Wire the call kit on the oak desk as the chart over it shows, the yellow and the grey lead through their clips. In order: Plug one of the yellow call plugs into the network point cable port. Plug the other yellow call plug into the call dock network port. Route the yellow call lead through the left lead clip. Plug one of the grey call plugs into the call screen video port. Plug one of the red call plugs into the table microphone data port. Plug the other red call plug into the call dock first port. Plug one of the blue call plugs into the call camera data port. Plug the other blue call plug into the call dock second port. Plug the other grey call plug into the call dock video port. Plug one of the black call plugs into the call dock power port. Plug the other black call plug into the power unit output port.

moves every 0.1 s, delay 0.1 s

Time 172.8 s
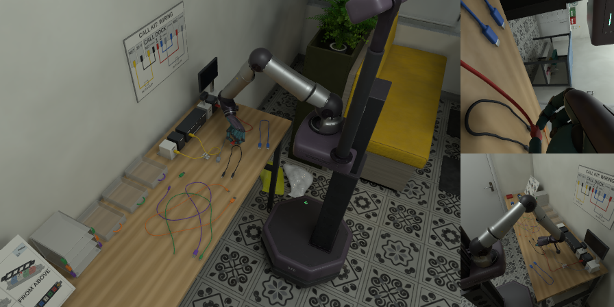C546 R507807558465576445581495441005t518533607i518559609m507545562r490543556l478542551e538694566

R485498519500526501500
R485498519500526500500
R485498518500525500500
R485498518500525500500
R485498518500525501500
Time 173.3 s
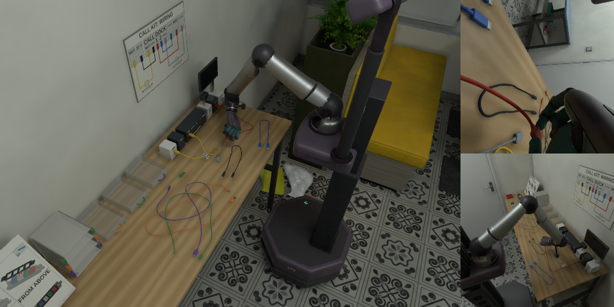C546 R500806565448576461556495417005t518533607i518559609m507545562r490543556l478542551e541693571

R485498518500525501500
R484498518500525501500
R484498517500525500500
R484497518500526500500
R483497518500526500500
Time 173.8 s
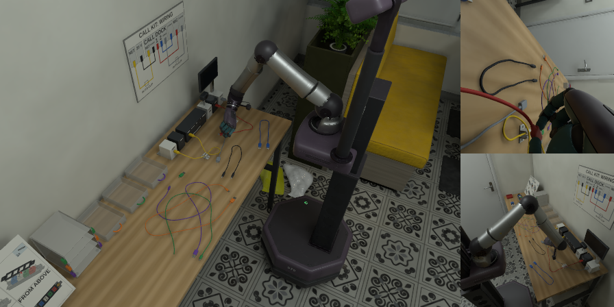C546 R493806573438576480525496403005t518533607i518559609m507545562r490543556l478542551e544690574

R483498518500526500500
R482498519500525501500
R482499519500525501500
R479500520500525501500
R476503520500525500500i502492496
